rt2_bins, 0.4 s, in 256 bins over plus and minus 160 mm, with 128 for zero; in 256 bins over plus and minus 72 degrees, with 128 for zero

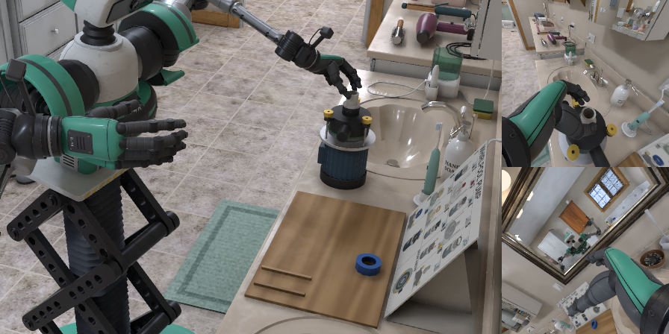R 426 -333 585, 31 95 -4, 95 -31 6, 96, tips 15 -12 123, 21 106 124, 4 106 125, -13 107 122, -28 104 102. L 398 571 277, 67 5 -74, 4 -100 -3, 45, tips 15 -17 125, 24 -77 126, 7 -77 126, -10 -40 65, -22 -40 59. Base. Camera 1015 -1106 1077, -41 75 -51, 87 50 4

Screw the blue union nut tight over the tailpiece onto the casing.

0 128 128 128 128 128 128 0 128 128 128 128 128 128 128 128 128 128 128 128 128 128 128 157 82 145 128 139 119 131 128 128 128 128 128 128 128 128 128 128 128 128 128 128 128 128 128 128
